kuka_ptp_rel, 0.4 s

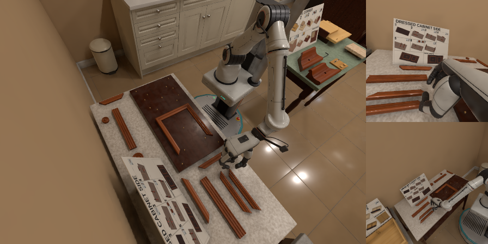R joints -58 24 105 -82 57 130, 541 461 85, 32 29 -90, 83 -55 11, 13, tips 24 42 155, 25 92 157, 9 61 105, -14 57 94, -31 56 84. Torso joints 455. Base. Camera 907 449 873, -38 -35 -86, -76 64 7

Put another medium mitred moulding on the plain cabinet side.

PTP_REL {A1 -1.71, A2 12.64, A3 -22.21, A4 14.45, A5 5.76, A6 -35.14}
GRIP(13.2)
